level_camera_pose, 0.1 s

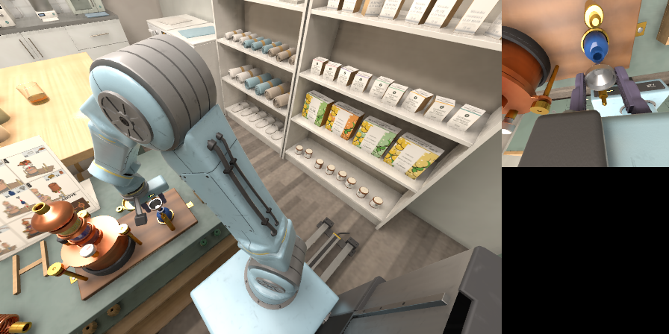R -316 524 294, 0 100 0, 76 0 65, 39. Base. Camera 643, 0 75 66, 100 0 0
R421631323500600500576500565039 B500500500

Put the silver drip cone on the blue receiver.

R421632324500600500576500565001
